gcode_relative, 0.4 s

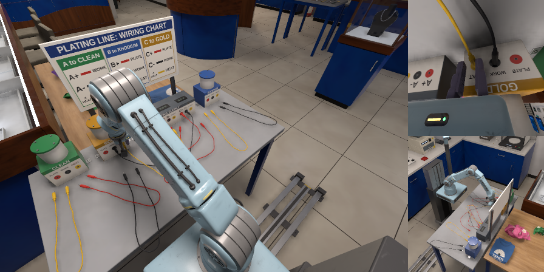R 668 59 70, 26 0 -97, 0 100 0, 19. Base. Camera 1 132 714, 52 -45 -73, -65 -76 0

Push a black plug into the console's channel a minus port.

G91 G1 X-72.4 Y9.4 Z21.3 A-0.1 B-0.4 C-3.6 S20.8
